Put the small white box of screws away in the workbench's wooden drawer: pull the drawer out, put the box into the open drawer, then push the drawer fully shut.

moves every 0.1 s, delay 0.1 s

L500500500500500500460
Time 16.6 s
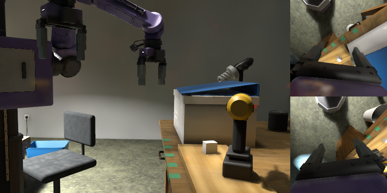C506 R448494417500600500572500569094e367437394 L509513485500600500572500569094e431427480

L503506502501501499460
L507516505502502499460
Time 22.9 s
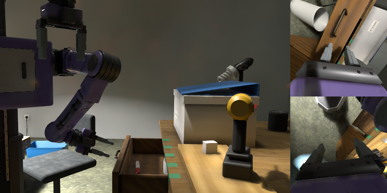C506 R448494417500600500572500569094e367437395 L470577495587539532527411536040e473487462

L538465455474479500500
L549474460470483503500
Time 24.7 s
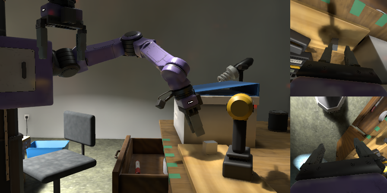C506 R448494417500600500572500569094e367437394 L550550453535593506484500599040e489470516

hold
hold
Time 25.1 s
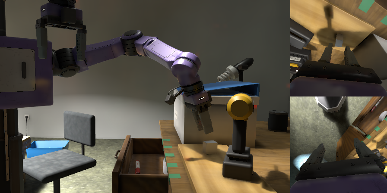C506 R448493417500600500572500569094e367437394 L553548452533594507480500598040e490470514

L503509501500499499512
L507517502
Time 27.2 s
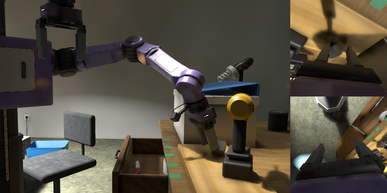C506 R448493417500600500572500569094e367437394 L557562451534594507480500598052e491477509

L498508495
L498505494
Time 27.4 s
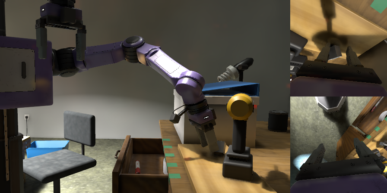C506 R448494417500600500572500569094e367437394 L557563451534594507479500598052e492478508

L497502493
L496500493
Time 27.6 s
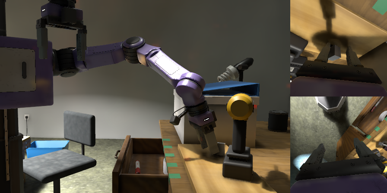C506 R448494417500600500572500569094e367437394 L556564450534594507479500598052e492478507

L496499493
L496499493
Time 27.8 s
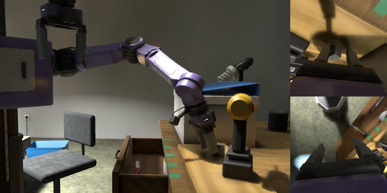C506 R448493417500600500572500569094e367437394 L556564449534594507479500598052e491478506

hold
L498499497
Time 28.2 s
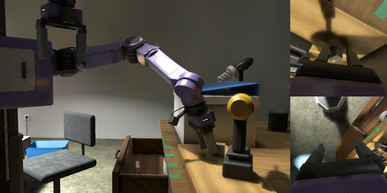C506 R448494417500600500572500569094e367437394 L555563447534594507479500598052e491478506

hold
L503499500500506500506
L506498500500512500500
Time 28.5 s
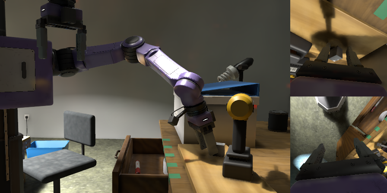C506 R448494417500600500572500569094e367437394 L555563447534594507480500598052e491478506

L510497500500522500500
L513496500500530500500
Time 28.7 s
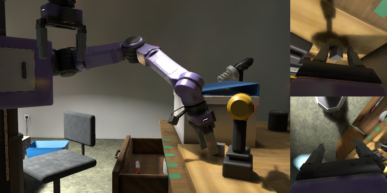C506 R448494417500600500572500569094e367437394 L556563447534594505487500599058e492478507

L515496500500536500500
L515496500500537500500
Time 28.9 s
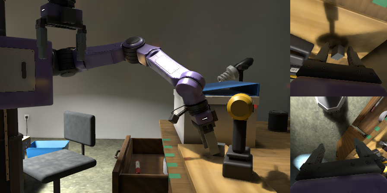C506 R448494417500600500572500569094e367437394 L558563447534594499504500600058e492479510

L514496501500532500500
L511496501500526500500
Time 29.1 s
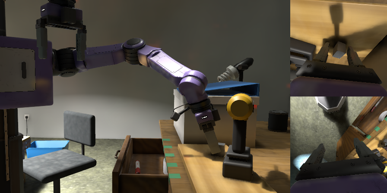C506 R448494417500600500572500569094e367437394 L560562447533594492524500597058e492480512

L507497500500516500500
hold
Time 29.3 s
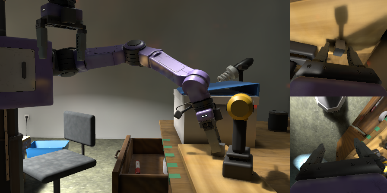C506 R448494417500600500572500569094e367437394 L562561447531594488537500593058e492481513

hold
L500500500
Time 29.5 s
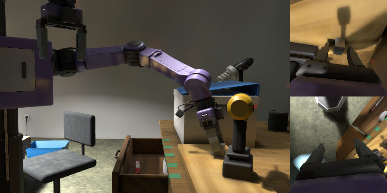C506 R448494417500600500572500569094e367437394 L563561447531594486541500591058e492481513

hold
hold
L500500500500500500465
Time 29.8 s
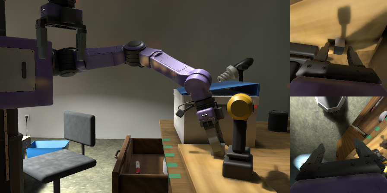C506 R448494417500600500572500569094e367437394 L563561447531594486541500591058e492481513

hold
hold
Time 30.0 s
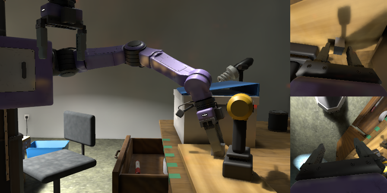C506 R448494417500600500572500569094e367437394 L563561447531594486541500591027e492481513

hold
L498495500
L496486501500500500495
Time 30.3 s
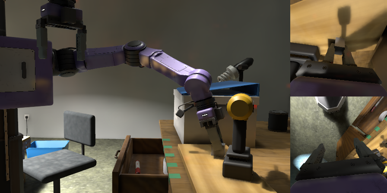C506 R448494417500600500572500569094e367437394 L563561447531594486542500591027e492481513

L486479503
L469477506500499500500
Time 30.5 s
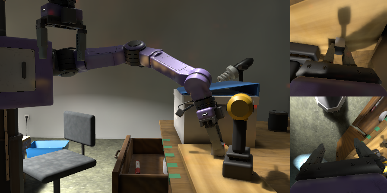C506 R448494417500600500572500569094e367437394 L562559447531594486542500591027e492479515

L452482510500498501500
L441488512500497501500
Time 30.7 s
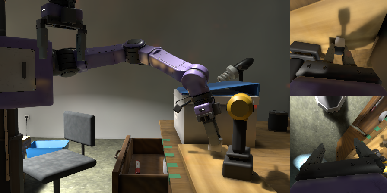C506 R448494417500600500572500569094e367437394 L555555449531594486541500591027e491476520

L435495513501496501500e490495541
L433499513501496500500
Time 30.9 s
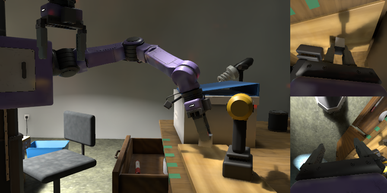C506 R448494417500600500572500569094e367437394 L548554450531594487540500592027e489475527

L433504513500496500500
L434507513500495500500
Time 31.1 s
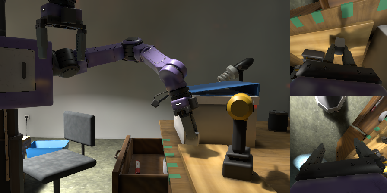C506 R448494417500600500572500569094e367437395 L537554452532594488537499593027e487475533

L435514513500495501500
L437520514500495501500
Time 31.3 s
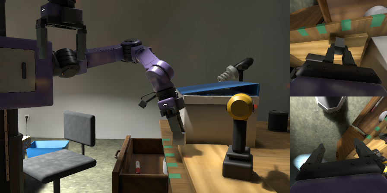C506 R448494417500600500572500569094e367437395 L527555454532594488535500594027e486477538

L443530515500496501500
L452539515500496500500
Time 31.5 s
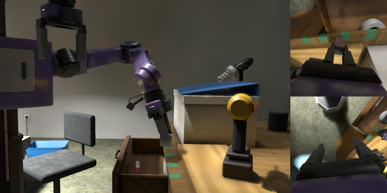C506 R448493417500600500572500569094e367437395 L517558457532594489532500595027e485479541

L463543514500496500500
L473539511
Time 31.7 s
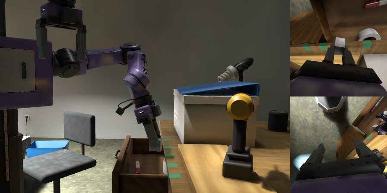C506 R448493417500600500572500569094e367437395 L508566459533594490530500595027e485481541

L483528508
hold
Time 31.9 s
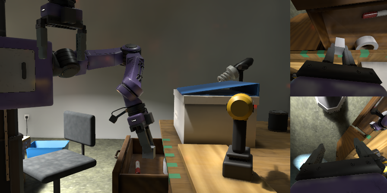C506 R448494417500600500572500569094e367437395 L506571461533594491529499596027e486482541

L496507502
L499502501
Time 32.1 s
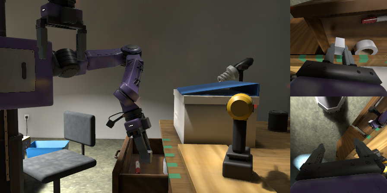C506 R448494417500600500572500569094e367437395 L504573461533594491529500596027e486482541

hold
hold
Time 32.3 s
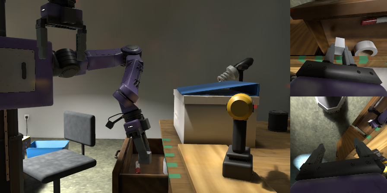C506 R448494417500600500572500569094e367437395 L504574462533594491528500596027e486482541

L500507500
L500517500
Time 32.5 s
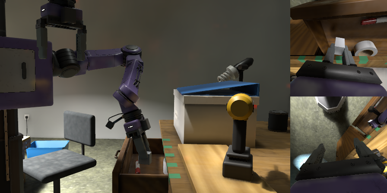C506 R448494417500600500572500569094e367437395 L504575462533594491528500596027e486482541

L500531500
L500541500e509509480
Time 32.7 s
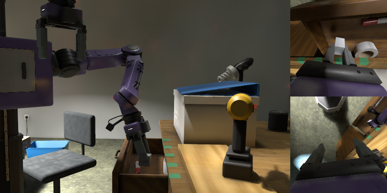C506 R448493417500600500572500569094e367437395 L504578462533594491528500596027e487482538

L499545500
L499543500
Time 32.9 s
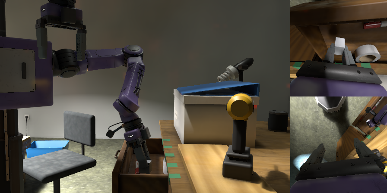C506 R448494417500600500572500569094e367437395 L504585462533594491528499596027e489484534

L499534500499500500500
L499524500
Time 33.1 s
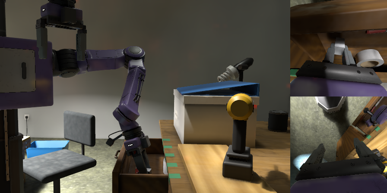C506 R448494417500600500572500569094e367437395 L504592462533594491528499596027e490486531

L499513500
hold
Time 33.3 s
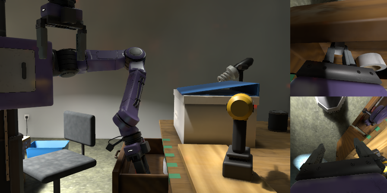C506 R448494417500600500572500569094e367437395 L504595462533594490528500596027e490487529

hold
hold
L499501500500500500519
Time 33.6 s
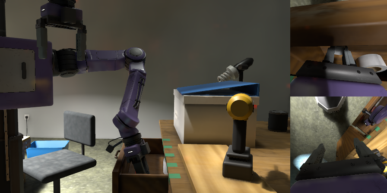C506 R448493417500600500572500569094e367437395 L504595462533594490528500596027e490487529

hold
L500500500
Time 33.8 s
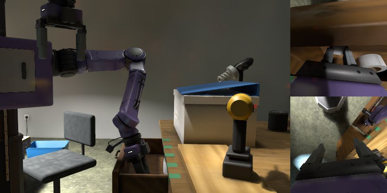C506 R448494417500600500572500569094e367437395 L504595462533594490528500596046e491487529

hold
L500498500
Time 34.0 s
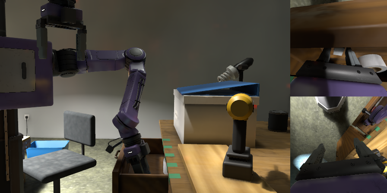C506 R448494417500600500572500569094e367437395 L504595462533594490528500596046e491487529

L500489500
L498477499500499500500
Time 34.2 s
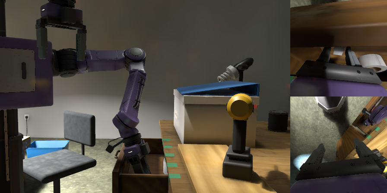C506 R448494417500600500572500569094e367437395 L504595462533594490528500596046e490487529

L489462496500497498500
L478452491500495496500
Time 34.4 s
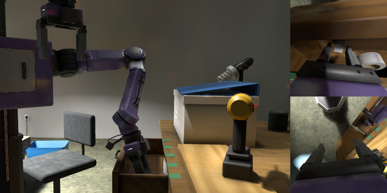C506 R448494417500600500572500569094e367437395 L503589461533594490527500596046e490485532

L465450486500492493500e500482493
L455455483500490491500
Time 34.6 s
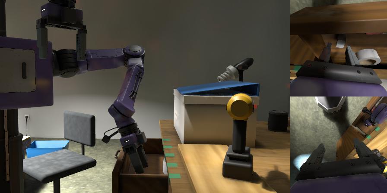C506 R448493417500600500572500569094e367437395 L499581459536593491524500597046e489482532

L446467482501489489500
L441482483501489487500
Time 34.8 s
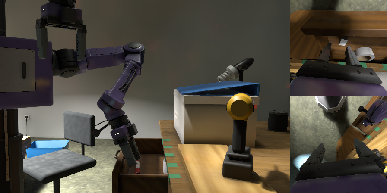C506 R448493417500600500572500569094e367437394 L491575456542591494518498598046e490479526

L441502487500489486500
L445521491499490485500
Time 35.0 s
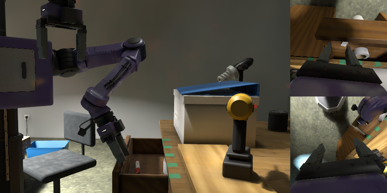C506 R448494417500600500572500569094e367437394 L479574454551586499510496599046e491476512

L459539495497492485500
L476550497496494485500e487541423
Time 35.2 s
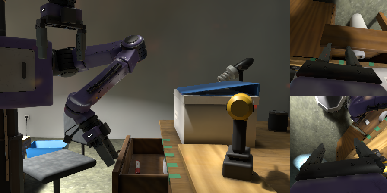C506 R448494417500600500572500569094e367437394 L473581453558581500505496600046e490480496

L495547498495497487500e489540450
L508536499496498491500
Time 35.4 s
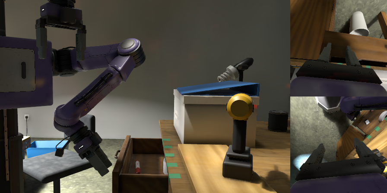C506 R448494417500600500572500569094e367437394 L472587452563577500503498600046e488487486

L515521500
L517510500499500498500
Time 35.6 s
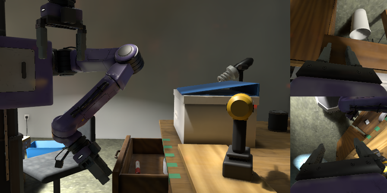C506 R448494417500600500572500569094e367437394 L474591452566575499502499600046e488490484

L520504500
L524501499
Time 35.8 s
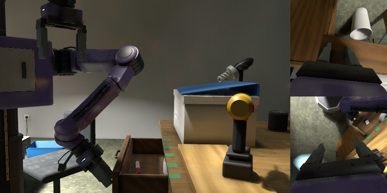C506 R448493417500600500572500569094e367437394 L476592452566575499502500600046e488490485

L541501499500500499500
L556501498
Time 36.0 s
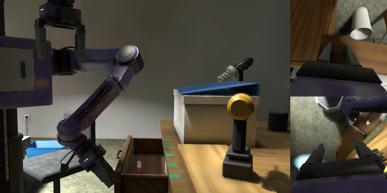C506 R447493417500600500572500569094e367437394 L480592452566575499502500600046e489490488

L568501498
L574500498
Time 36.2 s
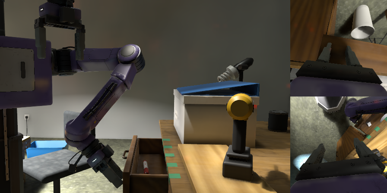C506 R448493417500600500572500569094e367437394 L489592452566575499502500600046e490488493

L576500498e507497537
L576499498
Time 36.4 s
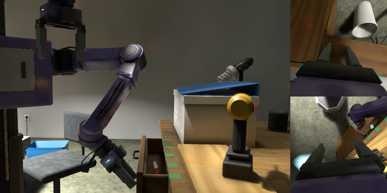C506 R448493417500600500572500569094e367437394 L500593452566575499502500600046e492487498

L570499498
L562499499
